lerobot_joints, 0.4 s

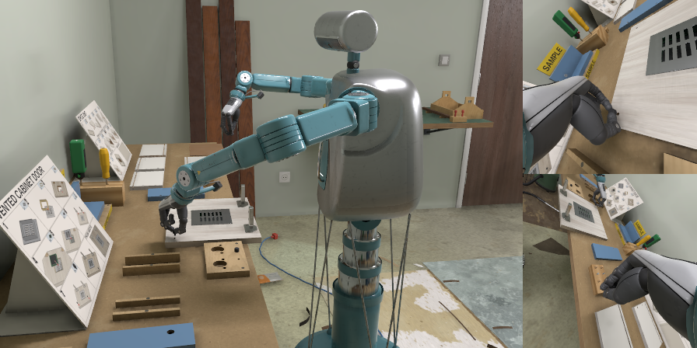R joints 81 71 -70 85 113 -70 -51, 500 -381 183, 0 0 -100, 50 87 1, 0, tips 8 40 123, 20 47 125, 3 51 126. L joints 93 56 -114 88 89 -26 0, 555 301 35, 0 0 -100, -85 53 1, 1, tips 18 -34 106, 18 -57 108, 7 -45 63. Torso joints 321. Base. Camera 189 1550 602, 9 -95 -29, -100 -10 1
{"right_j1.pos": 81.1, "right_j2.pos": 70.8, "right_j3.pos": -70.0, "right_j4.pos": 85.3, "right_j5.pos": 112.5, "right_j6.pos": -69.6, "right_j7.pos": -50.6, "right_grip.pos": 0, "right_thumb_x.pos": 8.3, "right_thumb_y.pos": 40.5, "right_thumb_z.pos": 123.2, "right_index_x.pos": 20.5, "right_index_y.pos": 47.5, "right_index_z.pos": 124.7, "right_middle_x.pos": 3.0, "right_middle_y.pos": 51.2, "right_middle_z.pos": 126.1, "left_j1.pos": 93.2, "left_j2.pos": 56.1, "left_j3.pos": -114.0, "left_j4.pos": 87.6, "left_j5.pos": 89.3, "left_j6.pos": -26.4, "left_j7.pos": -0.3, "left_grip.pos": 2, "left_thumb_x.pos": 17.5, "left_thumb_y.pos": -34.3, "left_thumb_z.pos": 105.9, "left_index_x.pos": 18.4, "left_index_y.pos": -56.8, "left_index_z.pos": 108.3, "left_middle_x.pos": 6.6, "left_middle_y.pos": -44.6, "left_middle_z.pos": 62.7, "t1.pos": 321.1, "forward.pos": 0.0, "left.pos": 0.0, "turn_left.pos": 0.0}

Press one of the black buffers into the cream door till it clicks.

{"right_j1.pos": 81.1, "right_j2.pos": 70.8, "right_j3.pos": -70.0, "right_j4.pos": 85.3, "right_j5.pos": 112.5, "right_j6.pos": -69.6, "right_j7.pos": -50.6, "right_grip.pos": 0, "right_thumb_x.pos": 7.7, "right_thumb_y.pos": 41.9, "right_thumb_z.pos": 122.7, "right_index_x.pos": 20.4, "right_index_y.pos": 47.3, "right_index_z.pos": 124.7, "right_middle_x.pos": 3.3, "right_middle_y.pos": 49.2, "right_middle_z.pos": 125.2, "left_j1.pos": 89.0, "left_j2.pos": 54.9, "left_j3.pos": -109.0, "left_j4.pos": 81.4, "left_j5.pos": 103.7, "left_j6.pos": -29.6, "left_j7.pos": -13.3, "left_grip.pos": 0, "left_thumb_x.pos": 20.4, "left_thumb_y.pos": -55.3, "left_thumb_z.pos": 94.0, "left_index_x.pos": 23.4, "left_index_y.pos": -35.5, "left_index_z.pos": 93.5, "left_middle_x.pos": 6.6, "left_middle_y.pos": -44.6, "left_middle_z.pos": 63.7, "t1.pos": 321.1, "forward.pos": 0.1, "left.pos": 0.0, "turn_left.pos": 0.0}
